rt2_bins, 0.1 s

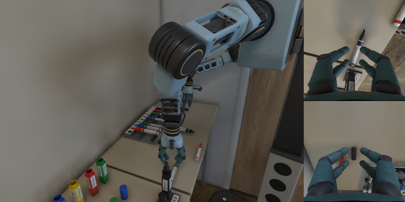R 484 -164 57, 0 0 -100, -35 94 0, 25, tips 19 -21 131, 19 21 131, -19 21 131, -19 -21 131. L 232 358 60, 0 1 -100, -82 -57 -1, 23, tips 19 20 131, 19 -19 131, -19 -20 131, -19 20 131. Base. Camera -113 828 576, 63 -67 -40, -74 -67 -4

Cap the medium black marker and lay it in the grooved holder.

0 128 128 128 128 128 128 197 128 128 128 128 128 128 128 128 128 128 128 128 127 129 128 127 128 124 201 128 128 128 128 128 128 128 128 128 128 128 128 128 128 128
